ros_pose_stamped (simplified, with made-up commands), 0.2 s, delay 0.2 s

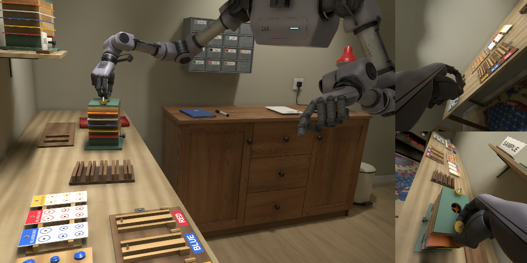R 497 -532 193, -2 -1 -100, 83 56 -2, 22, tips 15 28 124, 22 65 125, 5 64 125, -11 40 61, -27 38 56. L 472 387 220, 43 30 -86, -90 25 -36, 0, tips 32 -78 94, 26 -110 121, 5 -40 64, -11 -38 59, -27 -36 54. Base. Camera 1123 659 396, -68 -69 -26, -72 69 5
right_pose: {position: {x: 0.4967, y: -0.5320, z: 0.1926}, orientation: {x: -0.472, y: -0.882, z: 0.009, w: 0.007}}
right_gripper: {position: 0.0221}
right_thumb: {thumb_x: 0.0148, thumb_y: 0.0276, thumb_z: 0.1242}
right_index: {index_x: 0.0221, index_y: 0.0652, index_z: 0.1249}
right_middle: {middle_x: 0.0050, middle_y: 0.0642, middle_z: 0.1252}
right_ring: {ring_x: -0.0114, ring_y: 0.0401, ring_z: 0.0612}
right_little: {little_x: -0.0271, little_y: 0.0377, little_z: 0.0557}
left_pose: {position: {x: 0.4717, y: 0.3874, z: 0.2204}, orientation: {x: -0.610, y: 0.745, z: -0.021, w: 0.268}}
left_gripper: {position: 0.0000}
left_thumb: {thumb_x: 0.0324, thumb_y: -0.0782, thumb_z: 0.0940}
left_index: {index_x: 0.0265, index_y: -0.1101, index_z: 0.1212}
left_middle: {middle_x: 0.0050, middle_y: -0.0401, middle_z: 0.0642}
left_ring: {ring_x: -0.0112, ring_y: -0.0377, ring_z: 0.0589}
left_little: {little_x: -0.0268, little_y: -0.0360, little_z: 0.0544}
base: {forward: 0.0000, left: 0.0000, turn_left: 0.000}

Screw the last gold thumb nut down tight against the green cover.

right_pose: {position: {x: 0.4989, y: -0.5299, z: 0.1926}, orientation: {x: -0.793, y: -0.609, z: 0.000, w: 0.001}}
right_gripper: {position: 0.0068}
right_thumb: {thumb_x: 0.0168, thumb_y: 0.0466, thumb_z: 0.1182}
right_index: {index_x: 0.0211, index_y: 0.0562, index_z: 0.1229}
right_middle: {middle_x: 0.0050, middle_y: 0.0555, middle_z: 0.1223}
right_ring: {ring_x: -0.0115, ring_y: 0.0412, ring_z: 0.0564}
right_little: {little_x: -0.0271, little_y: 0.0387, little_z: 0.0532}
left_pose: {position: {x: 0.4717, y: 0.3875, z: 0.2205}, orientation: {x: -0.610, y: 0.745, z: -0.021, w: 0.269}}
left_thumb: {thumb_x: 0.0323, thumb_y: -0.0782, thumb_z: 0.0940}
left_index: {index_x: 0.0267, index_y: -0.1096, index_z: 0.1210}
left_middle: {middle_x: 0.0050, middle_y: -0.0399, middle_z: 0.0650}
left_ring: {ring_x: -0.0108, ring_y: -0.0377, ring_z: 0.0589}
left_little: {little_x: -0.0269, little_y: -0.0360, little_z: 0.0543}
base: {forward: 0.0000, left: -0.0001, turn_left: 0.000}
